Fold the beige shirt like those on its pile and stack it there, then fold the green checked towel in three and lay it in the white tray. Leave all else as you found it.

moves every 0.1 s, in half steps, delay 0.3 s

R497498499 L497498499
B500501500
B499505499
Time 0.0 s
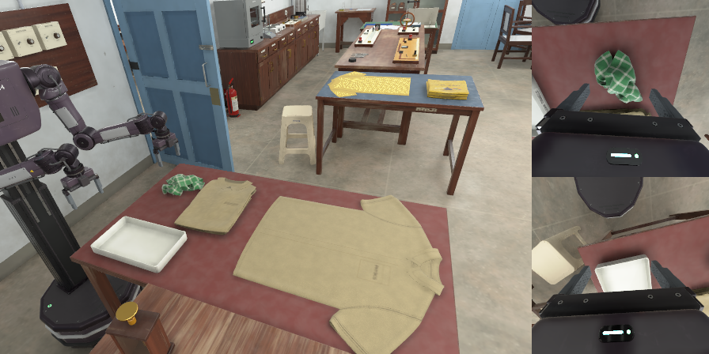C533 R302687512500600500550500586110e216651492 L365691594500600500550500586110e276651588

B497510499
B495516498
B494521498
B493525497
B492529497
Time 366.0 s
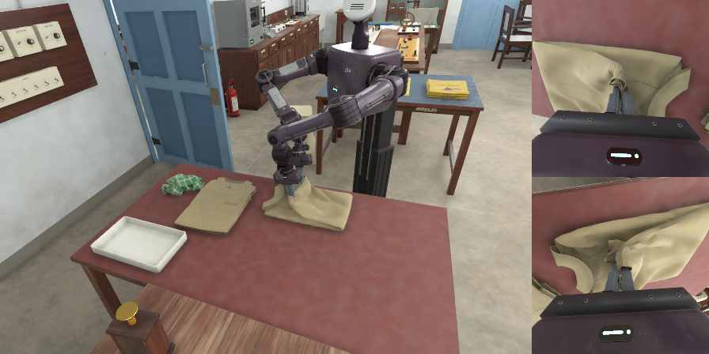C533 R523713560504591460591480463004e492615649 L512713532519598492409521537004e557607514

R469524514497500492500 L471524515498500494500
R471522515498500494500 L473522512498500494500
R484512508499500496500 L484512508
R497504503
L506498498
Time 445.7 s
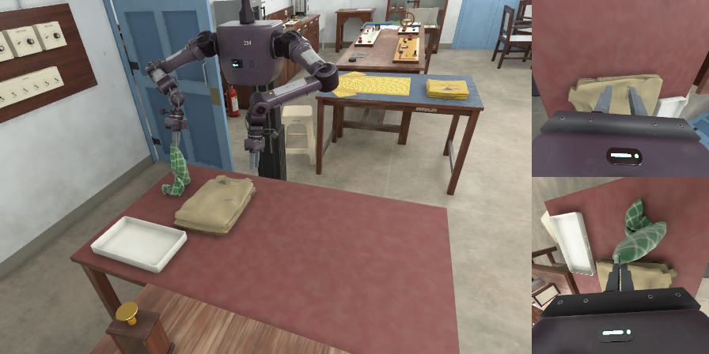C533 R380660581484591461534542584002e350598669 L474681549488595471464469412030e554593571

R484428485484500508500e488464507
R484428485483500506500
R486428486483500506500
R486428486483500506500
R486426480484500508500
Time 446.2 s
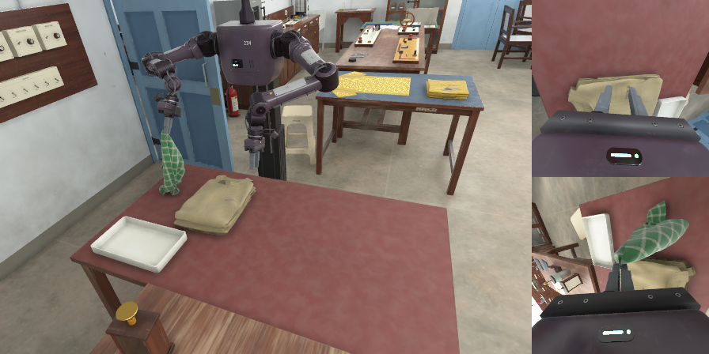C533 R376643577479583449531555577002e347589672 L474681549488595471464469412030e554593571

R488428474484500508500
R491428471483500506500
R491428471483500506500
R490428472484500508500
R488428473482500509500
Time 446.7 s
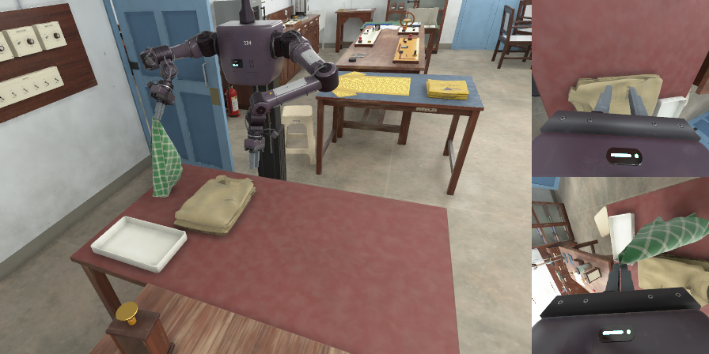C533 R372623570474573437527569567002e346585672 L474681549488595471464469412030e554593571

R490426474481500507500
R490426474483500506500
R490428474483500506500
R490428474481500507500e503486490
R490426474482500509500e500484489
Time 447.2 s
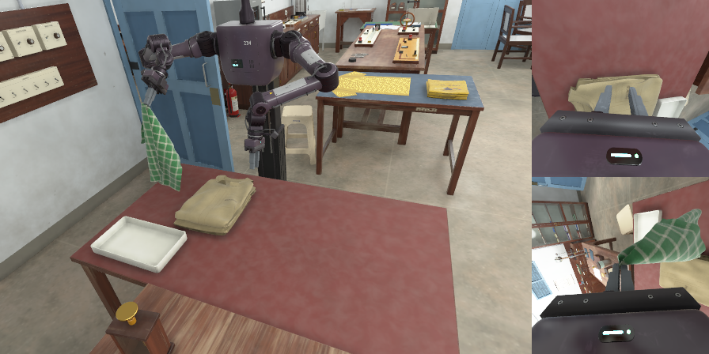C533 R368603562470560426522580556002e346582669 L474681549488595471464469412030e554593571

R491432476484500508500
R497458486
R501484497496500501500
hold
hold
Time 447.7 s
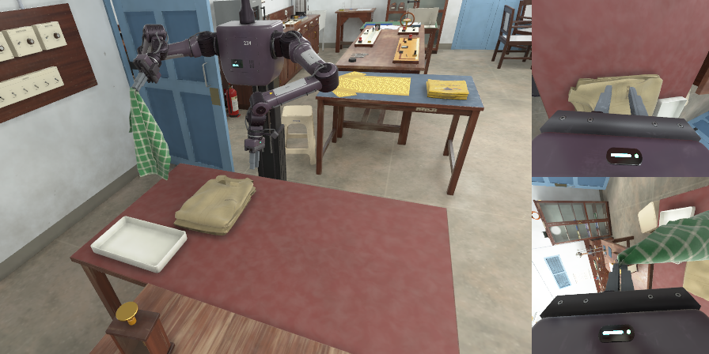C533 R366586555467548419518588544002e346578667 L474681549488595471464469412030e554593571

hold
hold
R505500502
hold
R503498503
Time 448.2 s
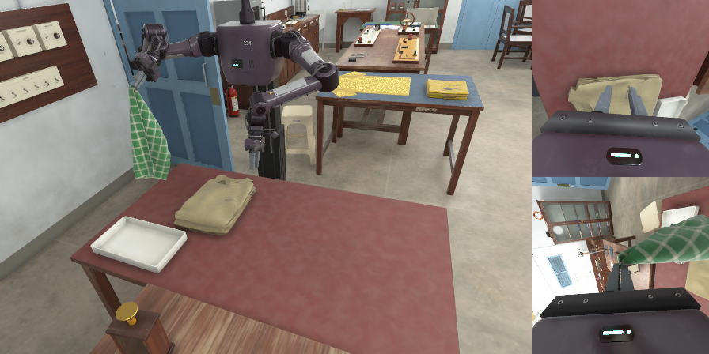C533 R366586555467547418517588544002e346579667 L474681549488595471464469412030e554593571

hold
hold
hold
hold
R503498503
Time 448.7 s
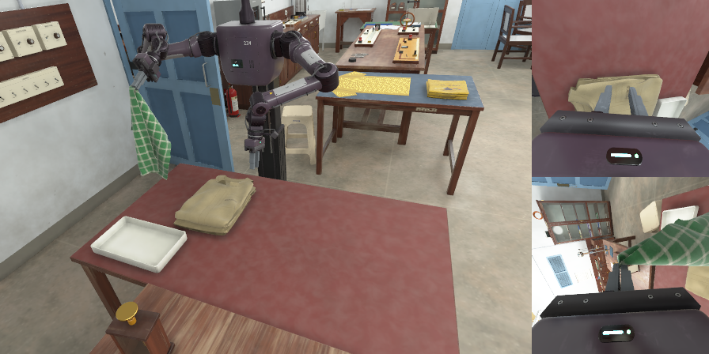C533 R366586555467547418517588544002e346579667 L474681549488595471464469412030e554593571

hold
hold
hold
hold
hold
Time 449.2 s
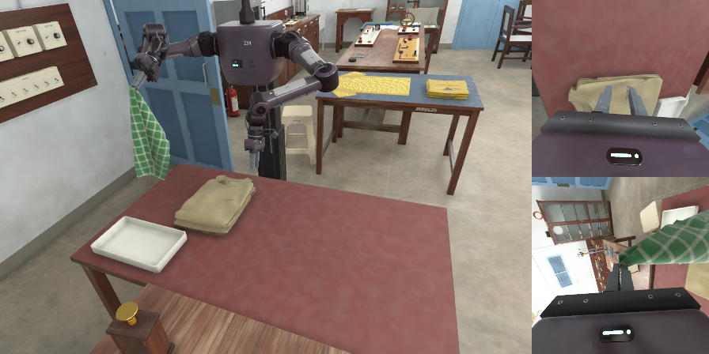C533 R366586555467547418517588544002e346579667 L474681549488595471464469412030e554593571

hold
hold
hold
hold
hold
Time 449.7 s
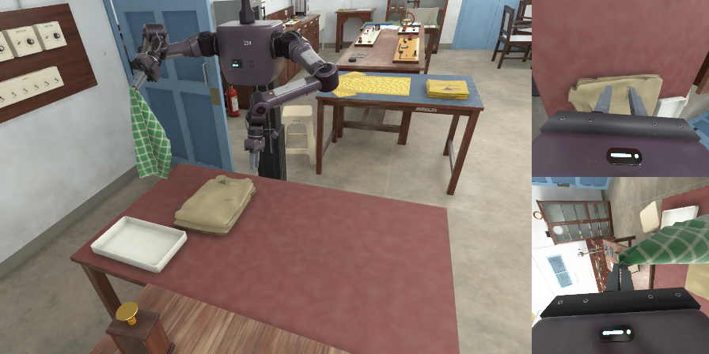C533 R366586555467547418517588544002e346579667 L474681549488595471464469412030e554593571

hold
hold
hold
hold
hold
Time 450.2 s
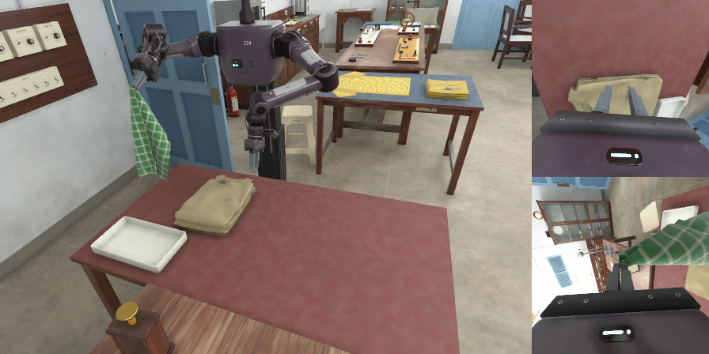C533 R366586555467547418517588544002e346579667 L474681549488595471464469412030e554593571

hold
hold
hold
hold
hold
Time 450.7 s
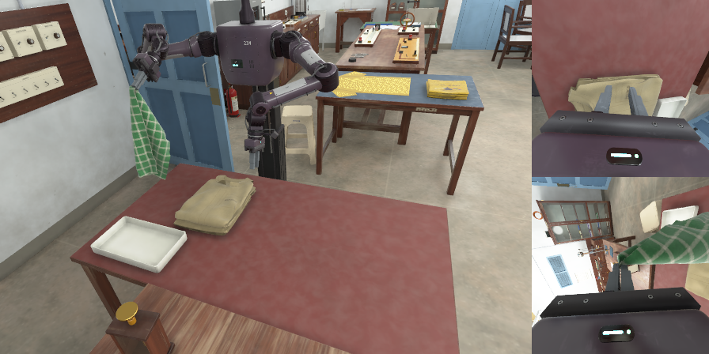C533 R366586555467547418517588544002e346579667 L474681549488595471464469412030e554593571

hold
hold
hold
hold
hold
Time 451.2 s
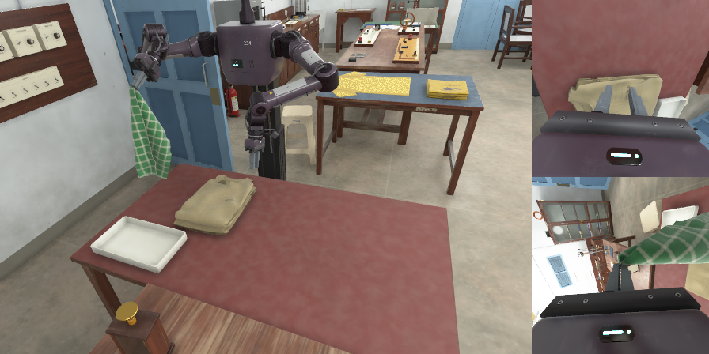C533 R366586555467547418517588544002e346579667 L474681549488595471464469412030e554593571

hold
hold
hold
B500502500
B501508500
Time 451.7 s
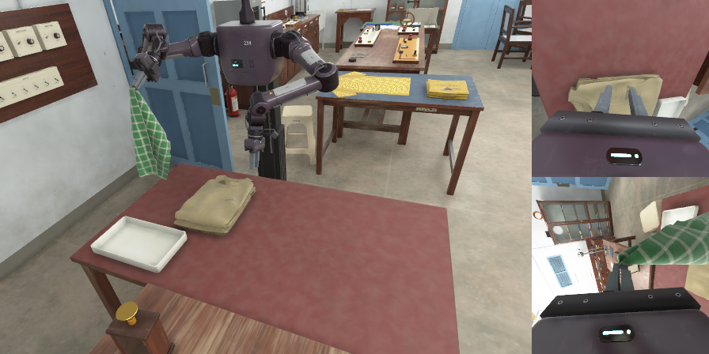C533 R366586555467547418517588544002e346579667 L474681549488595471464469412030e554593571

B501518500
B502527500
B502535500
B503542500
B503549500
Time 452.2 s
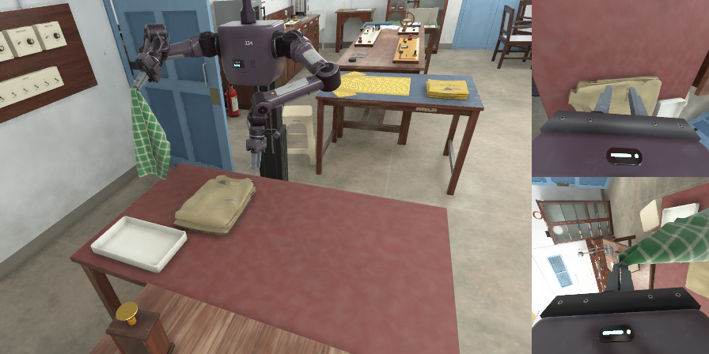C533 R371586553467547418518588543002e353579663 L479681546489595471464469412030e561593568

B503554500
B503557500
B504559500
B504560499
B504561499
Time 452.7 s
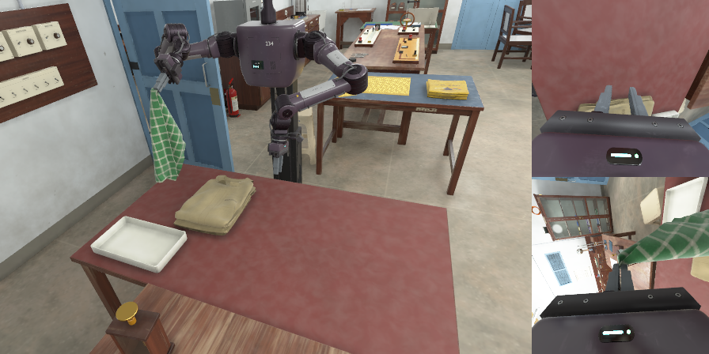C533 R397586540467547418517588544002e378579652 L505681534488595471464469412030e585593556

B504559500
B503556500
B503552500
B503548500
B502541500
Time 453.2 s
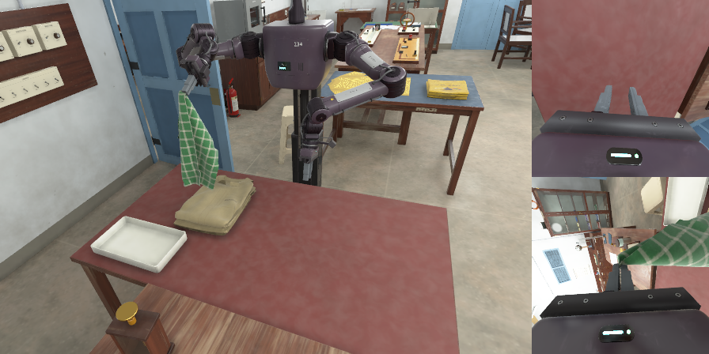C533 R427586525466547418517588544002e407579638 L535681519488595471464469412030e615593541

B502533500
B502525500
B501517500
B500508500
hold
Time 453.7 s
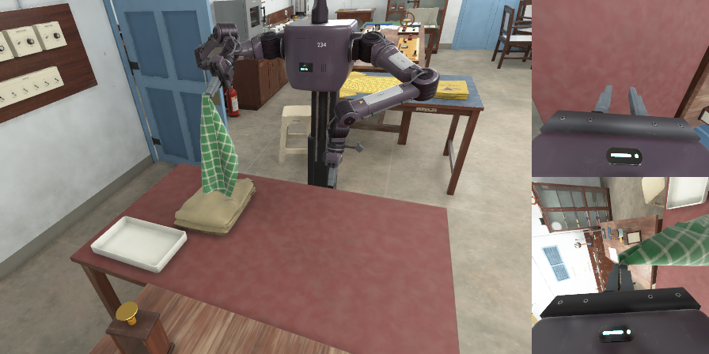C533 R447586516466547418517588544002e427579628 L555681510488595471464469412030e634593532

hold
hold
hold
hold
hold
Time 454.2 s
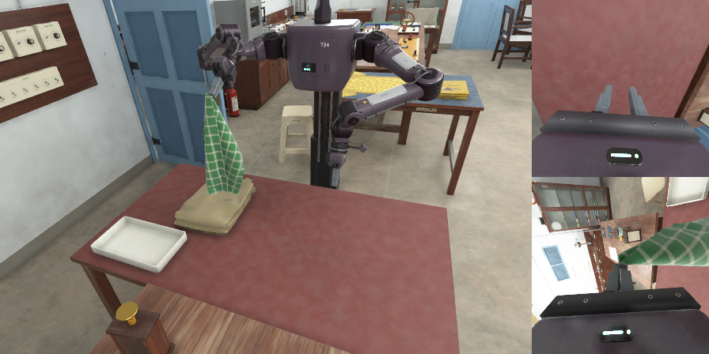C533 R447586516466547418518588543002e428579628 L555681509488595471464469412030e636593531

hold
hold
hold
hold
hold
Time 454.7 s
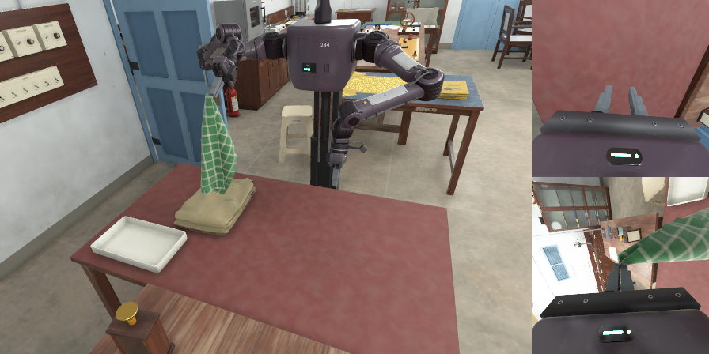C533 R448586515466547418517588544002e428579627 L556681509488595471464469412030e636593531

hold
hold
hold
hold
hold
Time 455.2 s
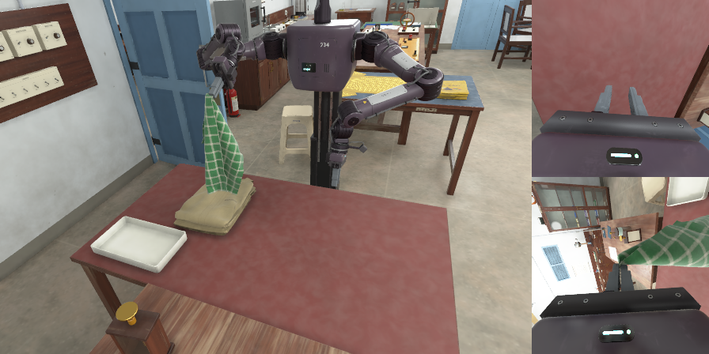C533 R448586515466547418517588544002e428579627 L556681509488595471464469412030e636593531

hold
hold
hold
hold
hold
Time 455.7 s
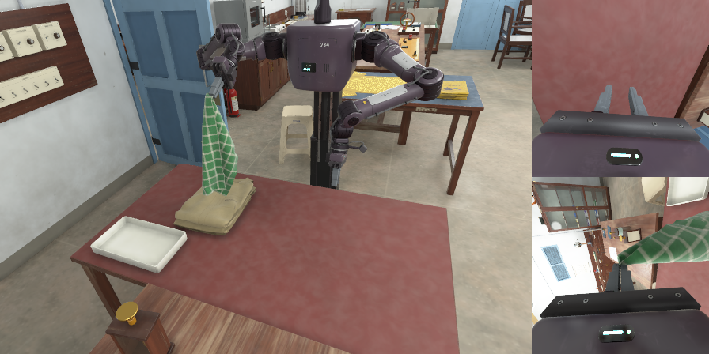C533 R448586515466547418517588544002e428579627 L556681509488595471464469412030e636593531

hold
hold
hold
hold
hold
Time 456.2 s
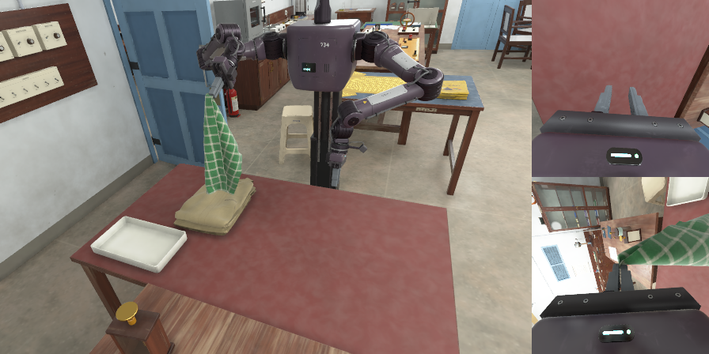C533 R448586515466547418517588544002e428579627 L556681509488595471464469412030e636593531

hold
hold
hold
hold
hold
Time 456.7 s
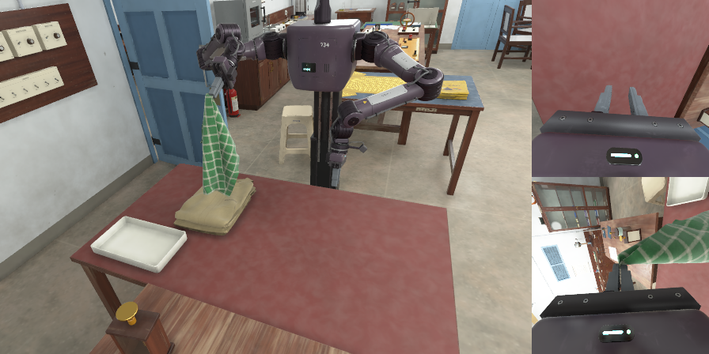C533 R448586515466547418517588544002e428579627 L556681509488595471464469412030e636593531

hold
hold
hold
hold
hold
